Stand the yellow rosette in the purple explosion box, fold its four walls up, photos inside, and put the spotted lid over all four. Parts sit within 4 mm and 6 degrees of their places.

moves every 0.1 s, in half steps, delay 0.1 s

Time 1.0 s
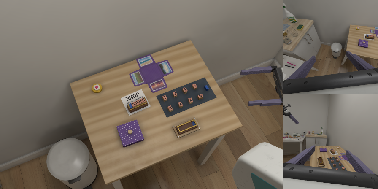C563 R596760393400507493494503600128e672787330 L455737253452573548569498572128e498726157

hold
B504500498
B515500493
B529500486
B542499479
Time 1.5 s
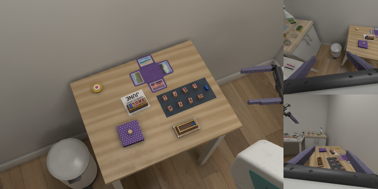C563 R595760397400507496496502600128e670787333 L452736260453573550571497571128e492726164

B552499474
B558498472
B560498471
R502500501 L499500502 B557499472
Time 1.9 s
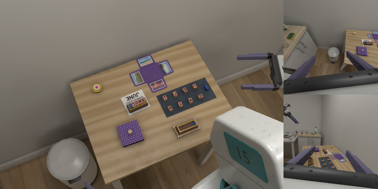C563 R592761416400507504504503600128e662787346 L438737292458573553576497564128e470726192

B550499475
B541499480
R501500498 B529499486
B514500493
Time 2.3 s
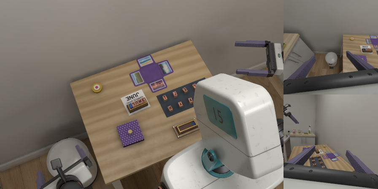C563 R592761431401507510510503599128e656787356 L429737317461573556580498560128e455726215

hold
R501496496
hold
hold
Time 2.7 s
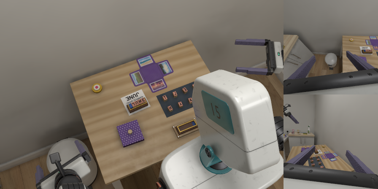C563 R592760431401507510511503599128e656787356 L429736317461573556580498559128e455726215

L500500500
hold
hold
L499502504500500500496
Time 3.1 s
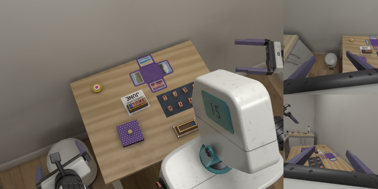C563 R592760431401507510511503599128e656787356 L429736317461573556581498559128e455726215

L501510519
L501520540500502500487
L498528566
L495534586500502500492
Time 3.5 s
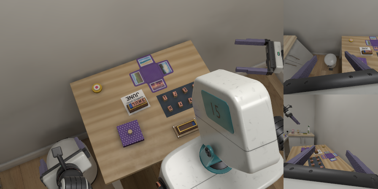C563 R592760431401507510511503599128e656787356 L429740326461573556581498559115e448724221

L499542593
L506548591500502500493
L513552587
L519556582502502501492
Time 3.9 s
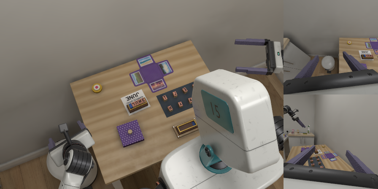C563 R592760431401507510511503599128e656787356 L430751346462574556582498558100e432728242

L527562576
L532564571500502500491
L535564570
L533564569501504502493e488542586
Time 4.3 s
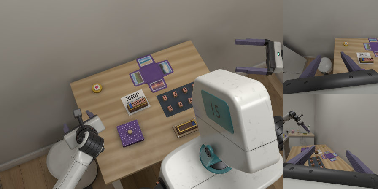C563 R592760431401507510511503599128e656787356 L436765362463574557582498557083e424738262

L525562575501506502500
L517558581500506500495
L512558584500510500500
L507556585500514500497
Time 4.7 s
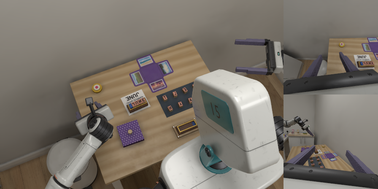C563 R592760431401507510511503599128e656787356 L440778380466574558585498552071e424747279

L504556584500518500500
L501558585500522500500
L497558586499526502500
L495556586499528502500
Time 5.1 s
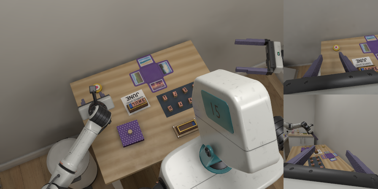C563 R592760431401507510511503599128e656787356 L441791398475574562592499538068e427754290

L493558583500530500500e513514537
L492558581502530501500
L492558573502524501500
L494560560500516500500
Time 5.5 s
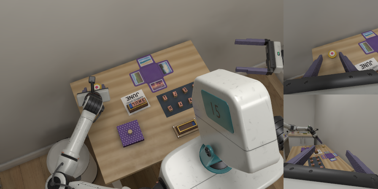C563 R592760431401507510511503599128e656787356 L440805416488575565598500519068e430758299

L492548543502508501500
L493534525
L495518511
hold
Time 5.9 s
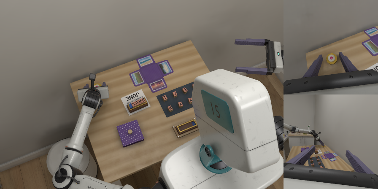C563 R592760431401507510511503599128e656787356 L439813422490574566599500515068e434761304

hold
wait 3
L498498499
hold
hold
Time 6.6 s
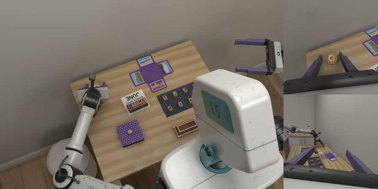C563 R592760431401507510511503599128e656787356 L439813422490574566599500515068e433761304

hold
L501510504
L504520507
L505522505
L501520502
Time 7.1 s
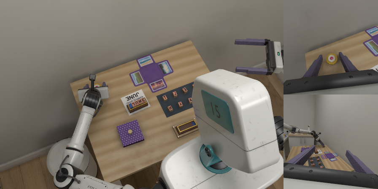C563 R592760431401507510511503599128e656787356 L439815423490574566599500515068e434763305

L498518499
L498518499
hold
hold
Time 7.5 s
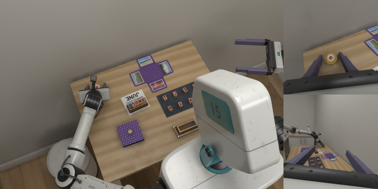C563 R592760431401507510511503599128e656787356 L439817423490574567599500515068e435764304

hold
L498496499
L499478498
L501468496
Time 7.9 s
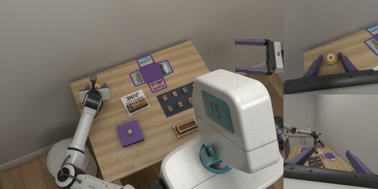C563 R592761431401507510511503599128e656787356 L439816423490574566599500515068e434763305

L503478490
L500492494
L501498498
hold
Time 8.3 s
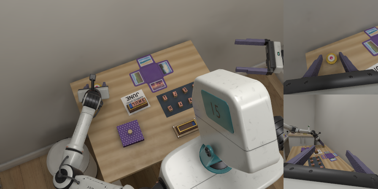C563 R592760431401507510511503599128e656787356 L439813422490574566599500515068e433762303

hold
L499510504
L500520508
L500522506
L499520502
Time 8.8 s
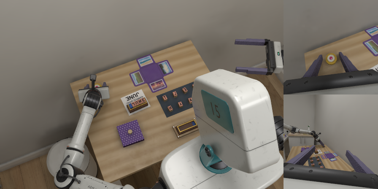C563 R592760431401507510511503599128e656787356 L439816423490574566599500515068e434763304

L500518500
L500518500
hold
L500514500
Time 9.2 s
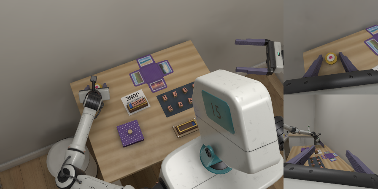C563 R592760431401507510511503599128e656787356 L439817423490574567599500515068e435764304

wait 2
L500494500
L500476500
L501468498
L500478492
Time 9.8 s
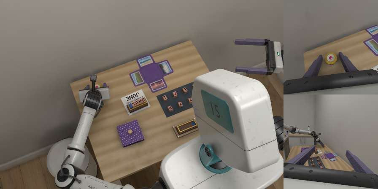C563 R592761431401507510511503599128e656787356 L439814423490574566599500515068e434762304

L498492493
hold
hold
L501514504e501498504
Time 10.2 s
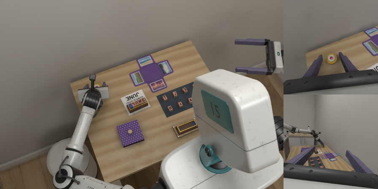C563 R592760431401507510511503599128e656787356 L439812422490574566599500515068e434762303

L500528508
L500530506
L499526502
L500516500
